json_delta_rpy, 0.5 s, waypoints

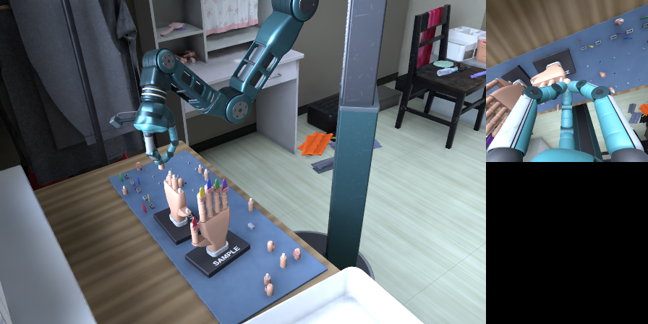R 384 380 203, 0 0 -100, -5 -100 0, 2, tips 0 -9 152, 9 5 152, -8 5 152. Base. Camera -41 1267 783, 19 -82 -53, -98 -20 -4

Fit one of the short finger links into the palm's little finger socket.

{"arm": {"position": {"x": -16.1, "y": 8.9, "z": -12.0}, "rotation": {"roll": 0.0, "pitch": 0.0, "yaw": -10.4}, "grip": 0.00, "thumb": {"thumb_x": 0.0, "thumb_y": 8.0, "thumb_z": -4.4}, "index": {"index_x": -10.2, "index_y": -6.1, "index_z": -6.5}, "middle": {"middle_x": 10.1, "middle_y": -7.0, "middle_z": -6.1}}, "base": {"forward": -0.1, "left": 0.0, "turn_left": 0.0}}
